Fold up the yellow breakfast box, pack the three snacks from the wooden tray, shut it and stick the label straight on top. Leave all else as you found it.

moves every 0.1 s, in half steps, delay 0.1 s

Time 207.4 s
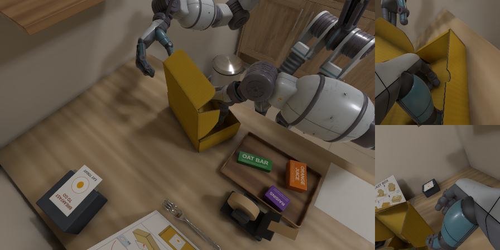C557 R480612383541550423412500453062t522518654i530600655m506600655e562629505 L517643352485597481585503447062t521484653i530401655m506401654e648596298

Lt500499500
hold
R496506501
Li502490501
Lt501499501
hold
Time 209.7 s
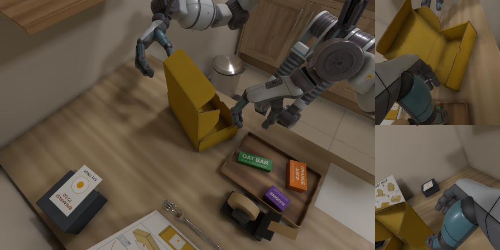C557 R479613383541550424412500453062t522518654i530600655m506600655e562629505 L551623333498597476599500489057t521480653i530404655m506403654e678580287

L500524465496428501500
L500520465496428499500
R500502500 L499514462496428499500
L500514460494428498500e443550537
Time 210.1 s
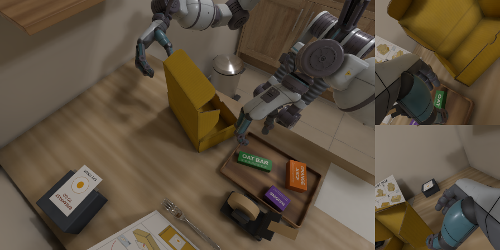C557 R479612383541550424412500453062t522518654i530600655m506600655e562629505 L552627326510597478592500539057t521480653i530404655m506403654e672593294

L502512459496426499500e441544536
L502508459497430497500
L501504469497448497500
L499502483497468497500e465502504
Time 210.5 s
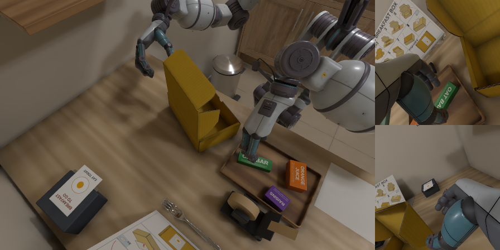C557 R479612383541550424412500453062t522518654i530600655m506600655e562629505 L553630317521597485561499579057t521480653i530404655m506403654e662602302

L497502489498478499500e469458465
L497502489498480499500e464416433
L500502485498478499500e461392421
L503502484500478500500e464396434
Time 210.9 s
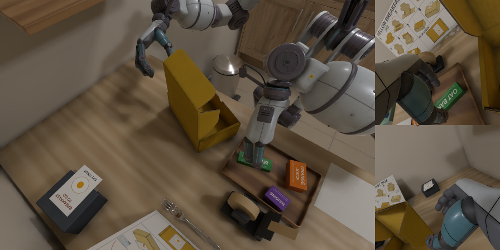C557 R479612383541550424412500453062t522518654i530600655m506600655e562629505 L553630314524596488545500589057t521480653i530404655m506403654e655595296

L502500486501480498500e470420453
L502500492502488499500e482458478
hold
L500500500
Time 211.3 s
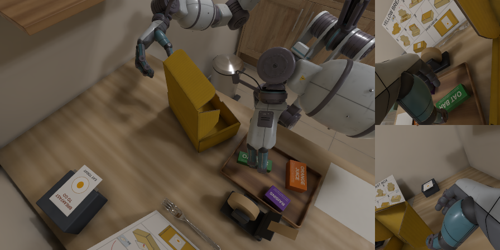C557 R479613383541550424412500453062t522518654i530600655m506600655e562629505 L554631311526596491532500595057t521480653i530404655m506403654e649579286

hold
hold
hold
L501500502
L501498502
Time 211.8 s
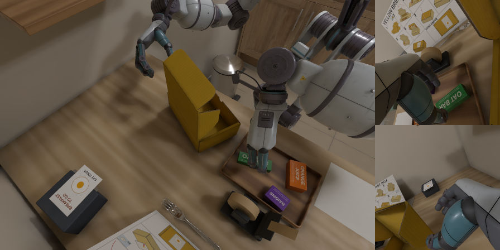C557 R479612383541550424412500453062t522518654i530600655m506600655e562629505 L554631311526596492532499595057t521480653i530404655m506403654e649579286

L501498502
hold
hold
hold
L501532498e504504501
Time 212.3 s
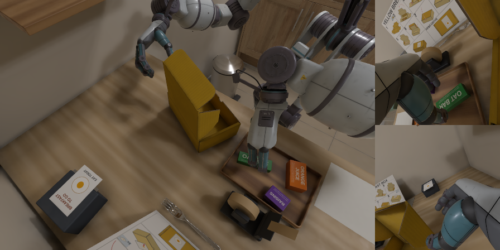C557 R479612383541550424412500453062t522518654i530600655m506600655e562629505 L554630312526596492533499595057t521480653i530404655m506403654e649579286

L501560496e506512506
L503562497
L501538498
L500520500
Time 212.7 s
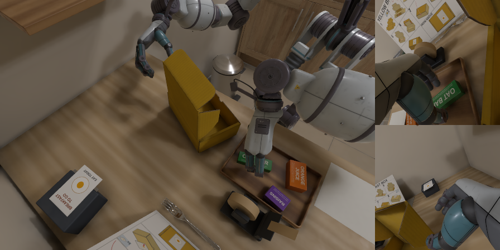C557 R479613383541550424412500453062t522518654i530600655m506600655e562629505 L554639311527596492532499595057t521480653i530404655m506403654e650581287

L500506500
hold
hold
Lt500498500i500502500m500501500
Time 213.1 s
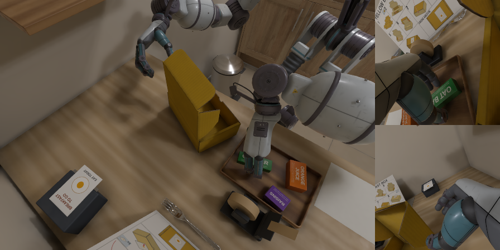C557 R479612383541550424412500453062t522518654i530600655m506600655e562629505 L554641311526596492532499595057t521480653i530404655m506403654e650582288

Lt500494500i500505500m500505500
Lt500491500i500508500m500508500
Lt500489500i500510500m500510500
Lt500490500i500511500m500510500
Lt500492500i500505500m500510500
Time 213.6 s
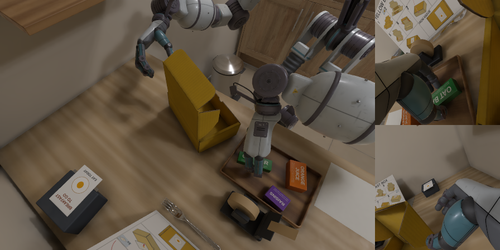C557 R479613383541550424412500453062t522518654i530600655m506600655e562629505 L554641311526596492532499595040t522472653i530412655m506411654e650582288

Lt500503500i500501500m500504500
Lt500498499i500503499m500499500
Lt500493498i500506498m500499499
Lt501488497i500507498m500500499
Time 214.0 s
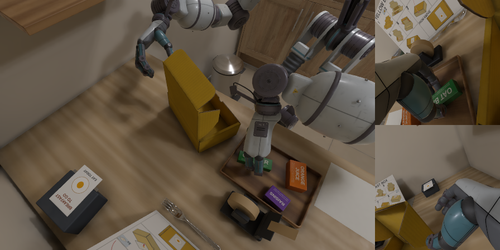C557 R479613383541550424412500453062t522518654i530600655m506600655e562629505 L554641311526596492532499595033t521470653i530416655m506417655e650582288

Lt501490498m500502499
hold
Li500507499
hold
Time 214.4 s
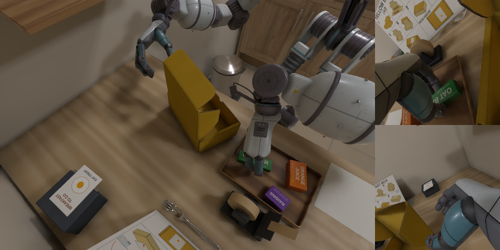C557 R479613383541550424412500453062t522518654i530600655m506600655e562629505 L554641311526596492532499595031t521468653i530417654m506416654e650582288

L500498500
L500482500
L500468500
L498474499
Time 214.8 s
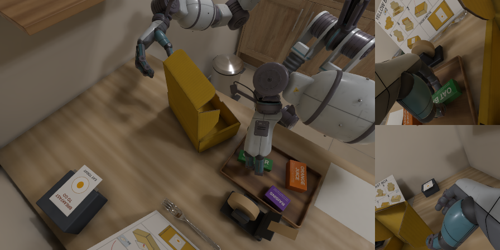C557 R479613383541550424412500453062t522518654i530600655m506600655e562629505 L554639311526596492533500595031t521468653i530417655m506416654e650582287

L500490500
hold
hold
L501478504499528498500
L501454511497558495500e530448470
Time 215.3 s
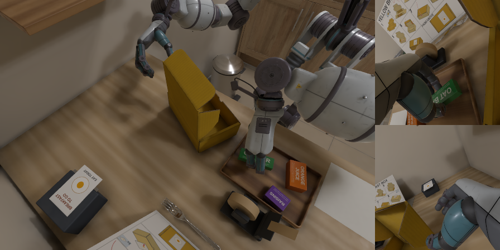C557 R479613383541550424412500453062t522518654i530600655m506600655e562629505 L554637311526596492533499595031t521468653i530417655m506416654e650581287

L502442521497572497500e538436464
L501448532497572497500e538444470
L500456542497572497500e539452476
L499458546497572497500
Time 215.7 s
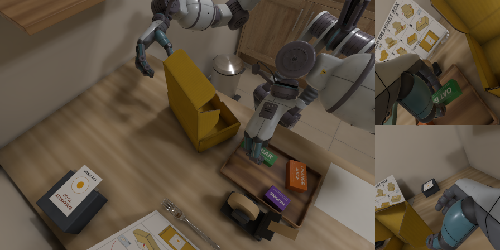C557 R479613383541550424412500453062t522518654i530600655m506600655e562629505 L554627315522595478570500571031t521468653i530417655m506416654e656570281

L499466550499572498500
L498472554499572498500
L493480556496572499500
L485490556496574499500e522468490
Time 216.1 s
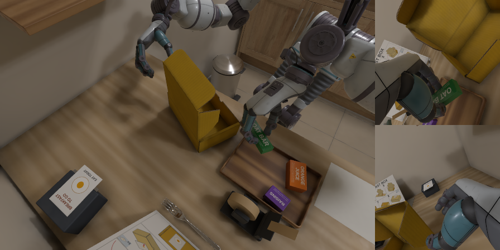C557 R479613383541550424412500453062t522518654i530600655m506600655e562629505 L553620324510594466596500528031t521468653i530417655m506416654e664562278

L477496554496574499500e516468488
L472496550498572501500e509470490
L471500548498572501500
L469500545498572501500
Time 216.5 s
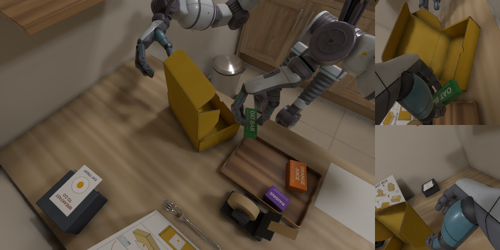C557 R479613383541550424412500453062t522518654i530600655m506600655e562629505 L548618335491592462597499476031t521468653i530417655m506416654e666557276

L468500544499574504500
L467502546499574504500
L466502544499572504500t502492499
L461500545499568502500e446464492
